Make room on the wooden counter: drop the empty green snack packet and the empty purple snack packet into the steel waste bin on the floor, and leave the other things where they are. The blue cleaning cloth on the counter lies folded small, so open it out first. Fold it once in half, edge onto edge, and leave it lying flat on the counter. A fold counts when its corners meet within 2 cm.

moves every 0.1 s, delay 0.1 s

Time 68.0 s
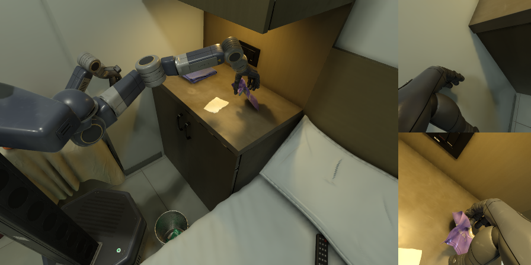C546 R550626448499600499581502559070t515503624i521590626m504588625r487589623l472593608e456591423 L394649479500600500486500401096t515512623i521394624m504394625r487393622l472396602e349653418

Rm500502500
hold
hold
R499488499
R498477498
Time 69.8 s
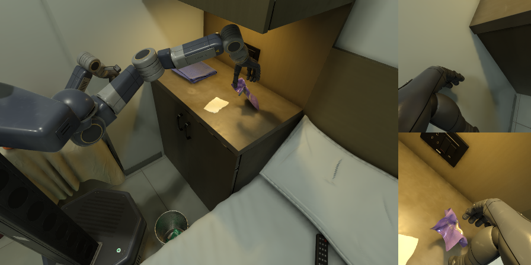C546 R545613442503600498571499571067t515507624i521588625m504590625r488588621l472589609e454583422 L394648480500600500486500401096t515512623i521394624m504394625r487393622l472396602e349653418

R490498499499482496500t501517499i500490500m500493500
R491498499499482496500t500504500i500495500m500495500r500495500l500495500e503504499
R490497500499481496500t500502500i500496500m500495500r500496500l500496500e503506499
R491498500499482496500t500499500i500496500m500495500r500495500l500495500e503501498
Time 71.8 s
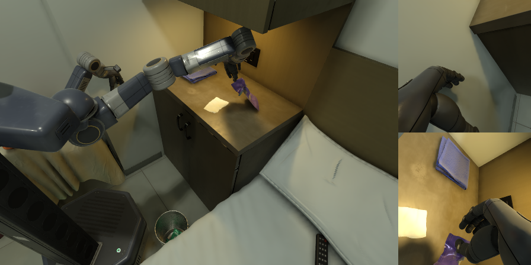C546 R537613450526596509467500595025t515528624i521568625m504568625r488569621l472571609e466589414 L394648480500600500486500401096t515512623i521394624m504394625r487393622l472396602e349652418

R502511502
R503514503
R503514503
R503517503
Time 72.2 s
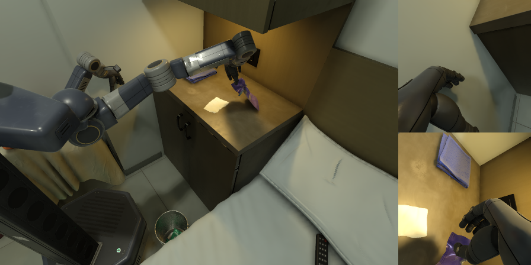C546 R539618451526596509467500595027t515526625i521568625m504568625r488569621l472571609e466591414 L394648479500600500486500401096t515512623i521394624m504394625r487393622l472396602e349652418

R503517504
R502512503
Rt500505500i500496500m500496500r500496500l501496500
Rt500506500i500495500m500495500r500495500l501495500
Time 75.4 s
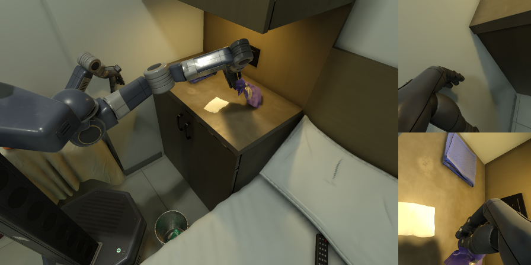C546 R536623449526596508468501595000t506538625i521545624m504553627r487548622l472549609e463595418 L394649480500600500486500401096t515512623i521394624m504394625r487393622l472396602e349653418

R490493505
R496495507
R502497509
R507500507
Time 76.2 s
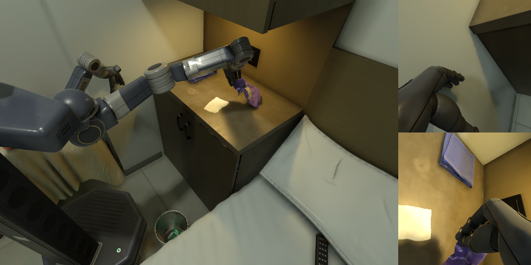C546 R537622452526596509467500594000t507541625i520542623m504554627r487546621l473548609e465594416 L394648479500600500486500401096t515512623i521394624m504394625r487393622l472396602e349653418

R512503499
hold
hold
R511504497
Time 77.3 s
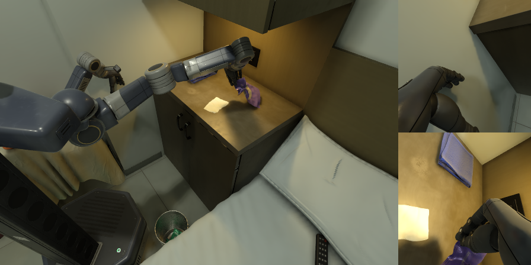C546 R538622453526596510467499594000t506541625i520542623m503554627r488546621l474548609e465594416 L394648479500600500486500401096t515512623i521394624m504394625r488393622l472396602e349653418

R504514493
R504515492
R503516492
R502517491
R502518491
R501519491
R500521490
hold
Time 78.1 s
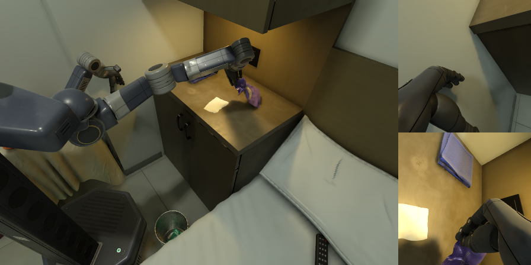C546 R538623453527596511466499594000t506541625i520542623m503554627r488546621l474548609e465594416 L394648479500600500486500401096t515512623i521394624m504394625r488393622l472396602e349652418

R499522490e498510503
R498523490
R498523490
R497524490
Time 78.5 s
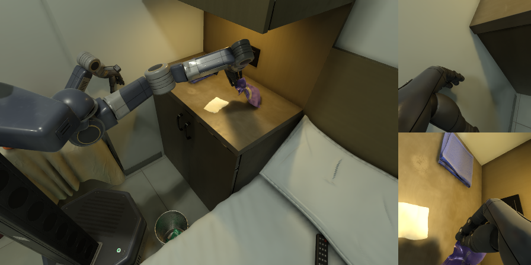C546 R539623453528595512466498594000t507542624i520542623m503555628r487547621l473549609e465595416 L394648480500600500486500401096t515512623i521394624m504394625r488393622l472396602e349652418

R496524491
R496525491
R495525492
R495525492
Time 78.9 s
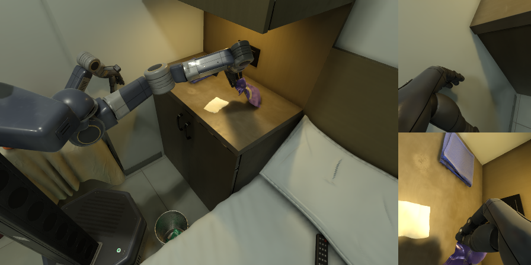C546 R539624452528595512466499594000t508544624i520542622m503555628r487547621l473549609e464595417 L394648480500600500487500401096t515512623i521394624m504394625r488393622l472396602e349652418

R495526492
R494527492
R494527492
R494528492
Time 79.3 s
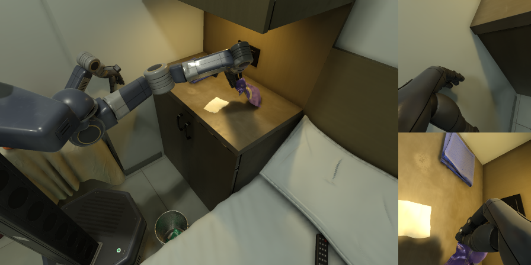C546 R539625452529595512466499594000t509544624i520542623m502555628r487547621l472549609e464596417 L394648480500600500487500401096t515512623i521394624m504394625r488393622l472396602e349652418

hold
R494527492
hold
hold
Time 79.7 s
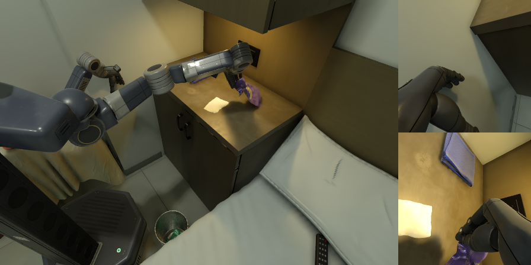C546 R538625452529595512466498594000t509544624i520542623m502555628r487547621l472549609e464596418 L394648480500600500487500401096t515512623i521394624m504394625r488393622l472396602e349653418

R499499500500500500500 L499500500500500500500
R499499500
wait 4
Rt507510497i500502501m502493496r500503501l499503500
Rt506496500i501512504m501503498r500508500l498511501
Rt506483501i502524504m501515500r500517501l499522501
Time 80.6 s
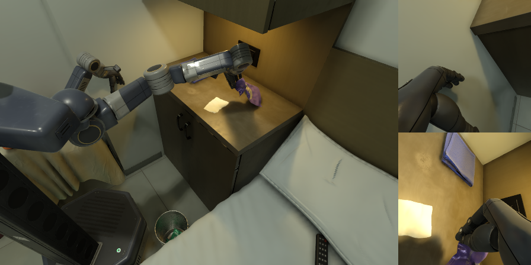C546 R538625452529595512466498594000t509544624i520542623m503555628r487547621l472549609e463596418 L394648480501600501486501401096t515512623i521394624m504394625r487393622l472396602e348653418

Ri502526503m501517500r500521501l499520501
Rt507478500i501524503m502518498r500518501
Rt504484500i501518502m501510498r500512500l501509499
Rt502489500i500516501m500506499r500509500l501506499
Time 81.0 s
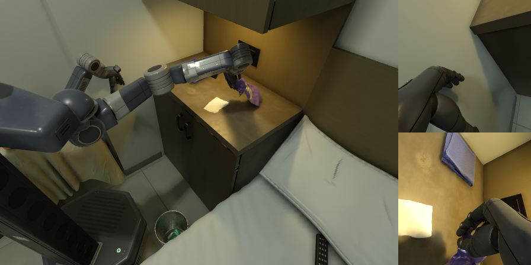C546 R538626452529595512466499594014t514532625i521557625m504566626r488560621l472564610e464597417 L394649480500600500486500401096t515512623i521394624m504394625r487393622l472396602e349653418

R499497499m500502500r500509500l501507499
Rt500498500
Rt500499500l500505500
L500497500
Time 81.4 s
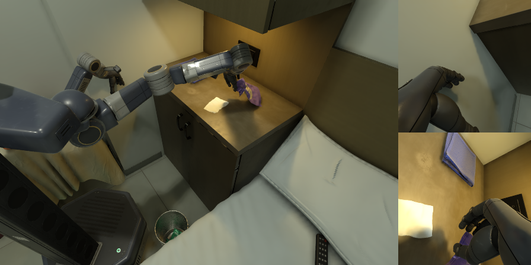C546 R538626452529595512466499594029t515525625i521568625m504569626r488568621l473570609e464597417 L394649480500600500487500401096t515512623i521394624m504394625r487393622l472396602e349653418

Rr500501500
hold
R499500500 L499501499
hold
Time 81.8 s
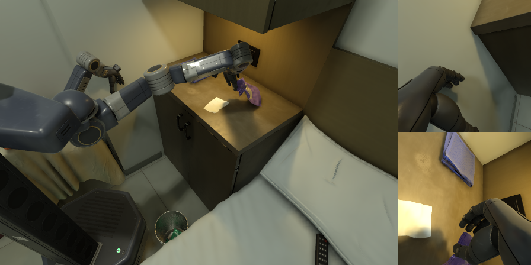C546 R538625452529595512466498594030t515524625i521569625m504570626r488570621l473571609e464596417 L394648480500600500487500401096t515512623i521394624m504394625r487393622l472396602e349652418

hold
hold
hold
R499503499
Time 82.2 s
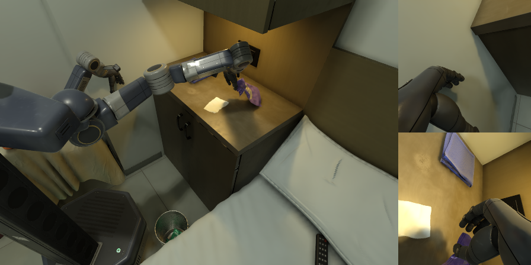C546 R538624452529595512466498594030t515524625i521569625m504570626r488570621l473572609e464596417 L394648480500600500487500401096t515512623i521394624m504394625r487393622l472396602e349652418

R499505499
hold
hold
R499501499
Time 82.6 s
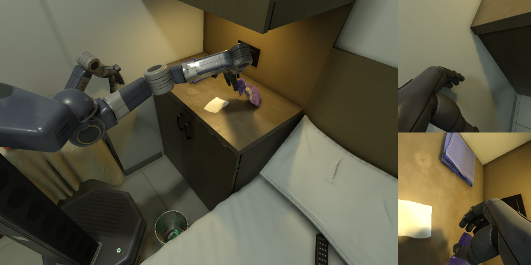C546 R538626452529595512466498594030t515524625i521569625m504570626r488570621l473572609e464596417 L394648480500600500487500401096t515512623i521394624m504394625r487393622l472396602e349652418

hold
hold
R498493498
R498483497
R498475496500501500500
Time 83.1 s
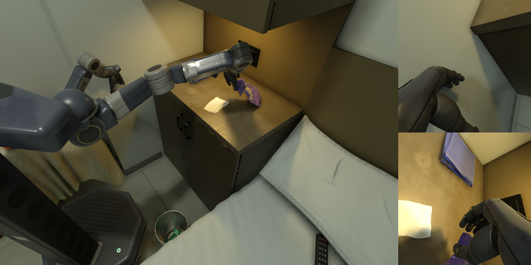C546 R538623452529595512466499594030t515524625i521569625m504570626r488570621l473572609e464595417 L394648480500600500487500401096t515512623i521394624m504394625r487393622l472396602e349653418

R498473495501504501500
R498476493501508503500
R499483490502513505500
R499496490502516506500e495498506
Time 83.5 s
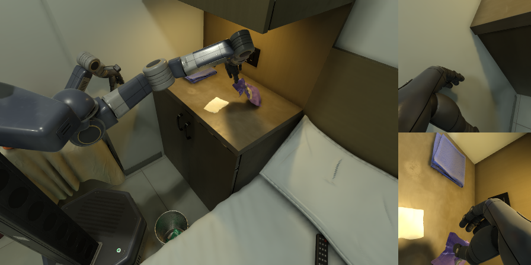C546 R538613449526596510477496597030t515524625i521569625m504570626r488570621l473572609e464590416 L394648480500600500486500401096t515512623i521394624m504394625r487393622l472396602e349653418

R501498492501517506500 L500501500
R500498494501512505500
hold
hold
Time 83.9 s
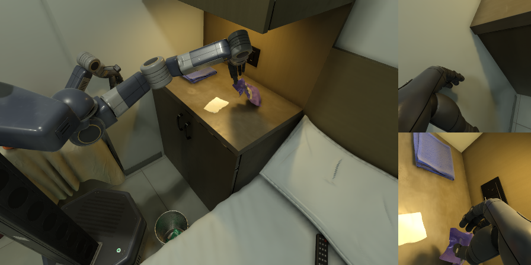C546 R538613446520598508495493600030t515524625i521569625m504570626r488570621l473572609e462590418 L394648480500600500487500401096t515512623i521394624m504394625r487393622l472396602e349652418

hold
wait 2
R499498499
R498497499
hold
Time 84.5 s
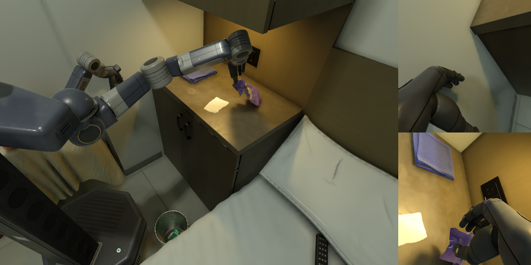C546 R538612446521598508495493600030t515524625i521569625m504570626r488570621l473572609e462590418 L394648480500600500487500401096t515512623i521394624m504394625r487393622l472396602e349652418

hold
hold
R502503507498495498500t500499500l500501500
R505507513496490496500i500501500m500501500r500501500
R505510513496490496500
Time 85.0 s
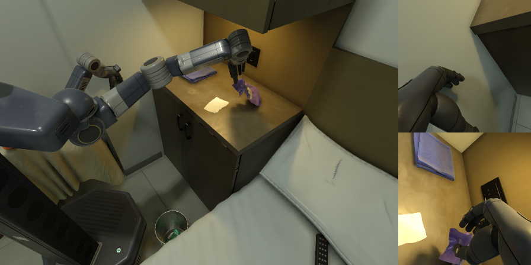C546 R539613449522597507489496599030t515524625i521569625m504570626r488570621l473572609e464590416 L394648480500600500487500401096t515512623i521394624m504394625r487393622l472396602e349652418

R504512511497492497500
R502514507498495498500
R502515502
R502516501
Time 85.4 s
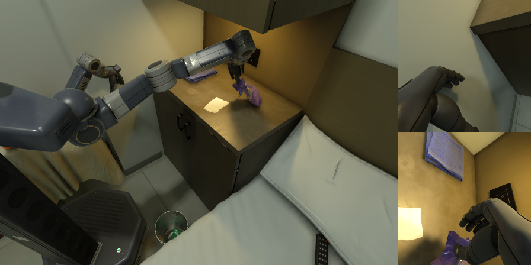C546 R541619453525597505479501598032t515524625i521570625m504570626r487571621l473572609e466592414 L394648480500600500487500401096t515512623i521394624m504394625r487393622l472396602e349652418

R502516501
R501510501
hold
hold
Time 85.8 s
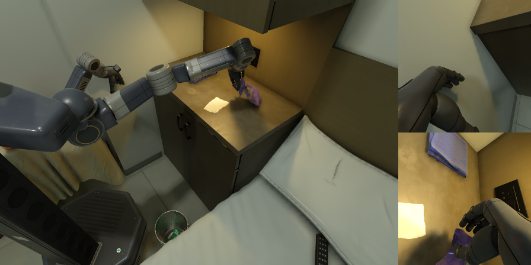C546 R542625454525597505479500598032t515524625i521570625m504570626r487571621l473572609e467595414 L394648480500600500487500401096t515512623i521394624m504394625r487393622l472396602e349652418

Rt500505500i500496500m500495500r500496500l500496500
Rt500506500i500495500m500494500r500495500l500495500
Ri500495500
Rt500505500i500495500m500494500r500495500l500495500
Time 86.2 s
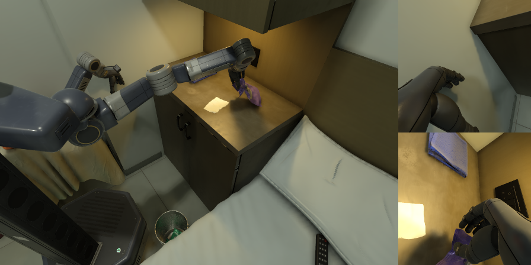C546 R542624454525597505479500598022t515529625i521566625m504565626r488567621l473568609e467594414 L394648480500600500487500401096t515512623i521394624m504394625r487393622l472396602e349652418

Rt500504500i500495500m500494500r500495500l500495500
Rt500504500i500495500m500494500r500495500l500495500
Rt500505500i500495500m500494500r500495500l500495500
Rt500505500i500495500m500494500r500495500l500495500
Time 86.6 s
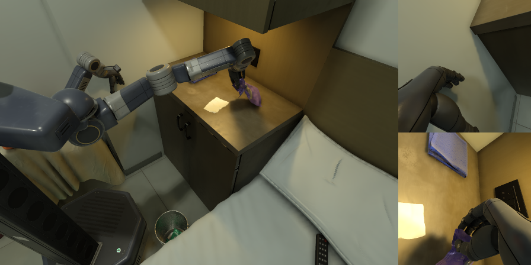C546 R542624454525597505479500598011t515533625i521560626m504559626r487561622l472562609e467594414 L394648480500600500487500401096t515512623i521394624m504394625r487393622l472396602e349652418

Rt500505500i500494500m500494499r500495500l500495500
Rt500505500i500494500m500493499r500495500l500494500
Rt500505500i500493500m500493499r500494500
Rt500506499i500492499l500494500
Rt500506500i499492499m500493499r500494499l501493500
Ri499491499m500493499r500493499
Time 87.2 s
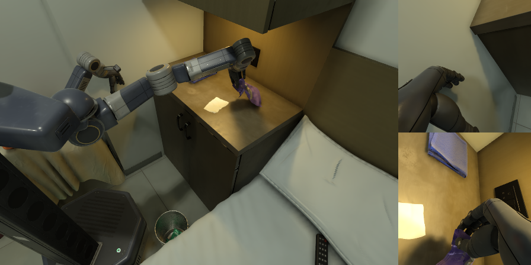C546 R542624454525597505479500598005t515536625i522559627m504555626r487559622l472559610e467594414 L394648480500600500487500401096t515512623i521394624m504394625r487393622l472396602e349652418

Rt500506500i499490499m500493499l501493499
Rm500493499r500493499l501492499
Rt500506500i499489498m500493499r501492499
R498499498t500507500m500493499l501492499
R495499497t500508499i500489497
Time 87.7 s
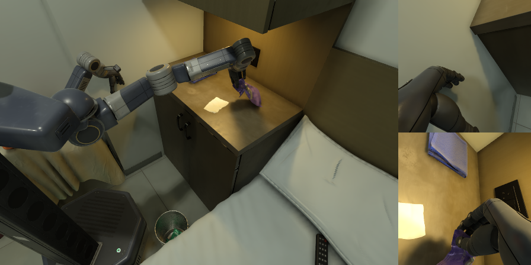C546 R542624454525597505479500598002t515538625i522557627m504553627r487558623l471556610e467594414 L394648480500600500487500401096t515512623i521394624m504394625r487393622l472396602e349652418

R492498496r501492499
R489497495t500508499
R487497494i499489497r501491498l502493499
R487497494i499492498
R487496495t501505498i499490497m501495498r501490498
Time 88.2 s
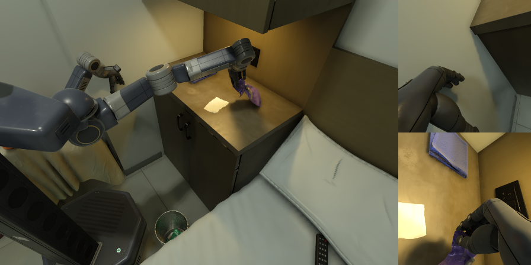C546 R542624453525597505478501598000t514540625i522557627m503552627r487557623l470554610e466595415 L394648480500600500487500401096t515512623i521394624m504394625r487393622l472396602e349652418

Rt502510496i498488496m501494497
Rt502511496
hold
R489496496
Rm501494497
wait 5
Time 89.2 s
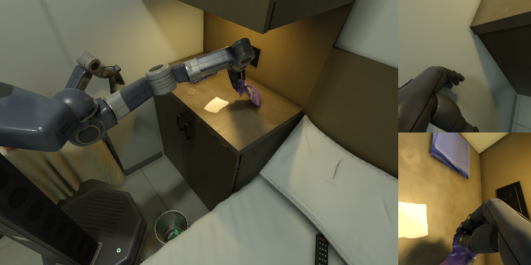C546 R541625453525597504477501597000t513541625i521554627m503552627r487555624l470553610e466595415 L394648480500600500487500401096t515512623i521394624m504394625r487393622l472396602e349652418

hold
hold
hold
hold
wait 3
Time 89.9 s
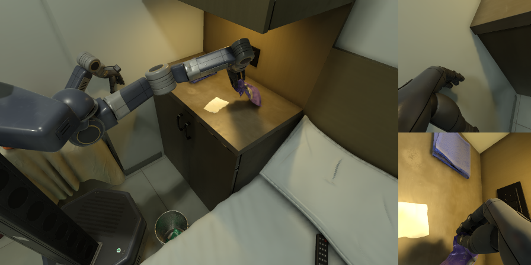C546 R541625452526597504477502597000t513541625i521554627m503552627r487553623l470552610e465595416 L394648480500600500487500401096t515512623i521394624m504394625r487393622l472396602e349652418

hold
R491496497
R491496498
R492496499i500491497
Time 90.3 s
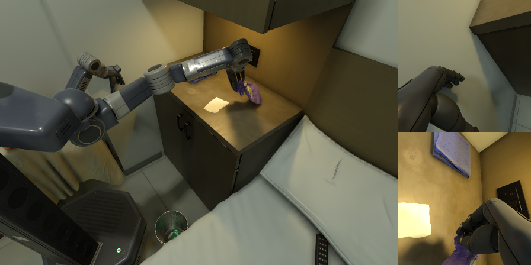C546 R539625451526596504479502598000t512539625i521552626m503552627r488548622l472549609e463596418 L394649480500600500486500401096t515512623i521394624m504394625r487393622l472396602e349653417

R492496499
hold
hold
Rm501493497 L498499500
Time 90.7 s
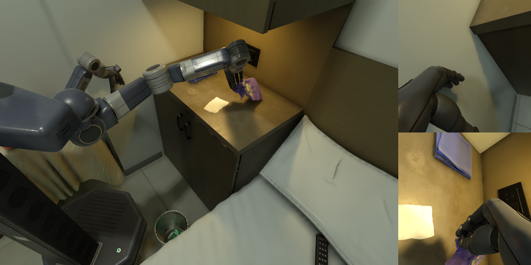C546 R538625451526597504479502598000t510538625i521549625m504552627r488547621l472549609e462597420 L394648480500600500487500401096t515512623i521394624m504394625r487393622l472396602e348653418

hold
hold
hold
R500498499501500500500
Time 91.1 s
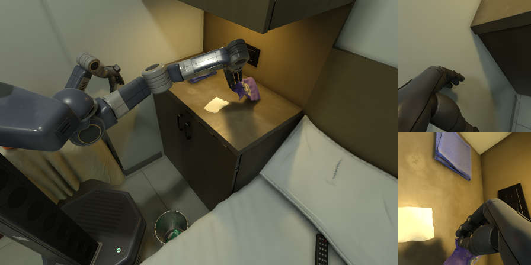C546 R537624451525597504479501598000t511538625i522549625m504552627r488547621l472549609e462596419 L394648480500600500486500401096t515512623i521394624m504394625r487393622l472396602e348652418

hold
R499498500
hold
hold
hold
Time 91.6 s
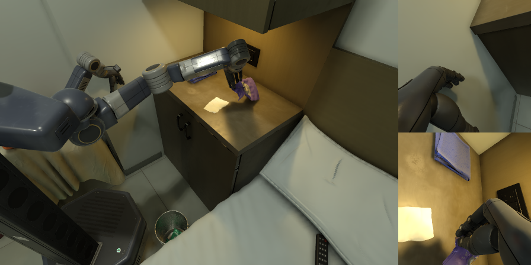C546 R538624451525597505479500598000t511538625i522549625m504551627r488547621l473549609e462596419 L394648480500600500486500401096t515512623i521394624m504394625r487393622l472396602e349652418

hold
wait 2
R499499499
hold
hold
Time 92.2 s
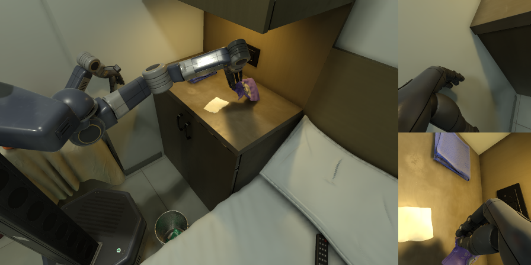C546 R538624451525597505479500598000t511538625i522549625m504551627r488547621l473549609e462596419 L394648480500600500487500401096t515512623i521394624m504394625r487393622l472396602e349652418

R498499499
hold
R496499498e498498502
R493498497e494497505
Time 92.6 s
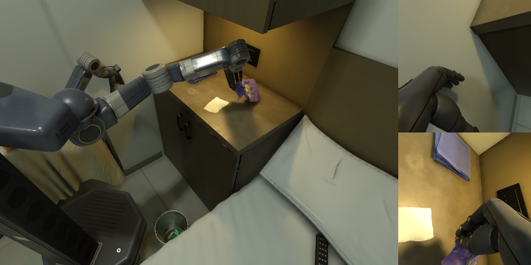C546 R537624451525597505479500598000t511538625i522549625m504551627r488547621l473549609e461596419 L394648480500600500487500401096t515512623i521394624m504394625r487393622l472396602e349652418

R491497496e495501505
R491497496e496503504
R494498497e497501502
L499499499
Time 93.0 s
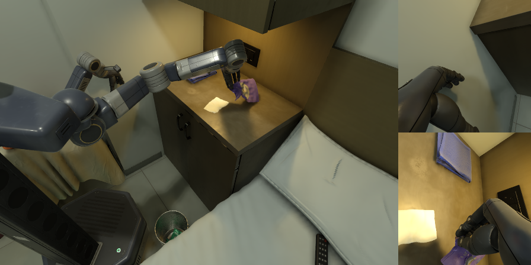C546 R534623449525597505479500598000t511538625i522549625m504551627r488547621l473549609e459596422 L394648480500600500487500401096t515512623i521394624m504394625r487393622l472396602e349653418

hold
R499499499
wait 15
R499498499
hold
hold
hold
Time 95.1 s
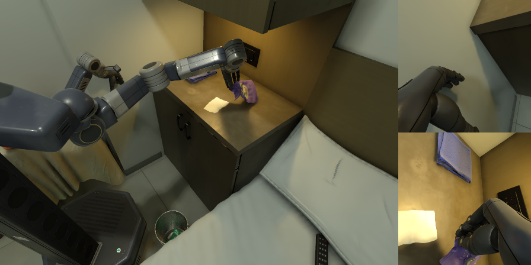C546 R534623449525597505479500598000t511538625i522549625m504551627r488547621l473549609e459596421 L394648480500600500487500401096t515512623i521394624m504394625r487393622l472396602e349653418

R490491488500504500500
R482485476500508500500
R476481469500510500500
R472481465500512501500
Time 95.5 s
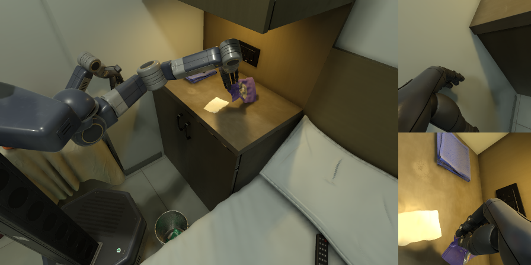C546 R530620442526597503488500599000t511540625i522549625m504554629r488548622l472549609e454596425 L394649480500600500487500401096t515512623i521394624m504394625r487393622l472396602e349653418

R469483460500513503500e482497511
R465484454500514504500e480485510
R467487456500514503500e479475508
R471497460499513505500e479471505
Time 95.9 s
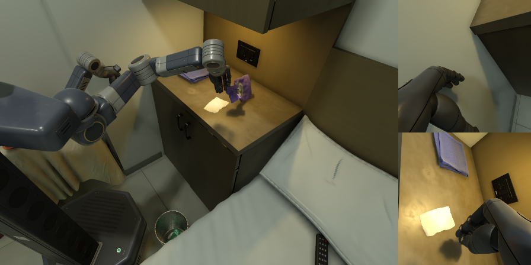C546 R517614424522597500508499600000t512544624i521548625m504552627r488547622l473549609e445590430 L393648480501600501487501401096t515512623i521394624m504394625r487393622l472396602e348652418

R474501461499513506500e482470501
R473500460500513505500t503499501i500502501m500499498r500504500l500503500e487480500 L501500500
R471497460500513505500l500504500e490483499
R471497460500514505500e492482497
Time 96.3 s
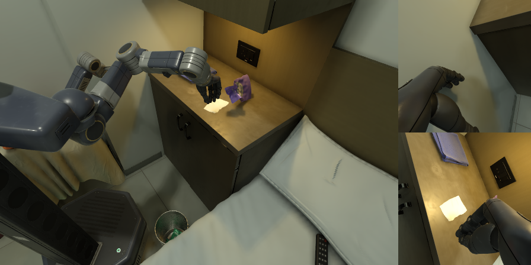C546 R505615407514599496527500596000t512543624i521549625m504552627r488550621l473551609e439580430 L394648480500600500486500401096t515512623i521394624m504394625r487393622l472396602e349652418

R471500460500513505500t503501500e500494498
R471504460500513505500
R472511462500513505500
R473518465501513505500i499500500e509502497
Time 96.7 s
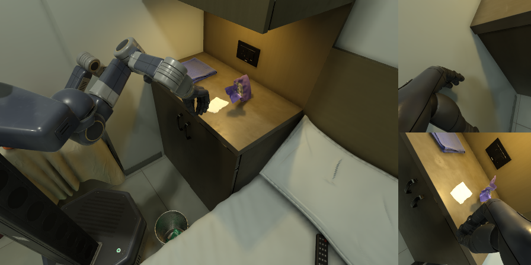C546 R493617390507600495546501589000t512543624i521549625m504552627r488551622l473552609e441579429 L394648480500600500487500401096t515512623i521394624m504394625r487393622l472396602e349653418

R474526469501512506500e508500496
R476533474501511505500t503502500e510504496
R480538480502510504500m500497498e510504496
R483542485502508504500e510503495
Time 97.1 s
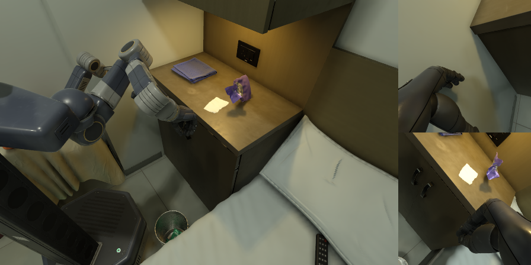C546 R483631379499600498561503580000t512543624i521550626m504552626r488551622l473553609e445579426 L394648480500600500487500401096t515512623i521394624m504394625r487393622l472396602e349652418

R484544488502507504500t503501500i501500500e512503494
R485544490502507504500t503501499m500498499e516509493
R486544491502506503500e519516493
R486545491502506503500e522521491
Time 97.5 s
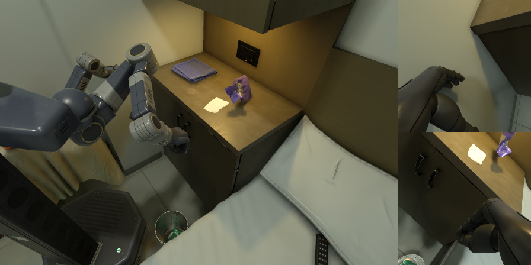C546 R476651375493600502568504573000t512543624i522549625m504552626r488551622l473553609e453583423 L394648480500600500487500401096t515512623i521394624m504394625r487393622l472396602e349653418

R486545491502506503500e523524490
R486545491502506503500e524525485
R486544491503507503500
R486544491502507503500
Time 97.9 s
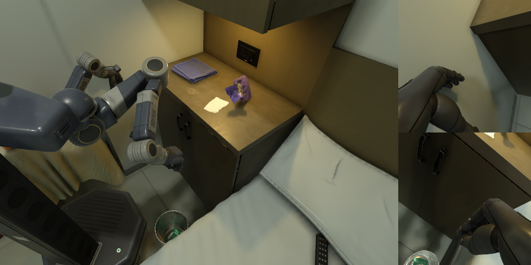C546 R470672371488599506575505566000t512542624i522549625m504552626r488551622l473553609e464595417 L394648480500600500487500401096t515512623i521394624m504394625r487393622l472396602e349652418

R486545491502506503500e520534482
R486545492503506503500e515539481
R487545492503507503500e511539483
R487545493503506503500e509536481
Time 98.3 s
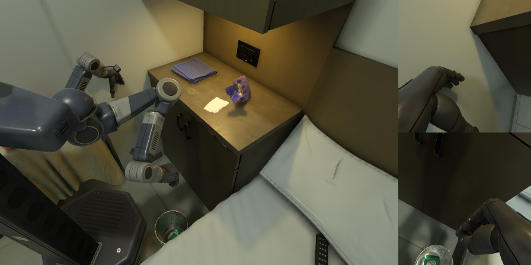C546 R464692368484598511581507559000t512542624i522549625m504552626r488551622l473553609e471612409 L394648480500600500487500401096t515512623i521394624m504394625r487393622l472396602e348652418

R488546494503506503500e508532479
R489546495503506503500i500501500e505531479
R491546496504507503500e503530479
R492547498504507504500e500530479
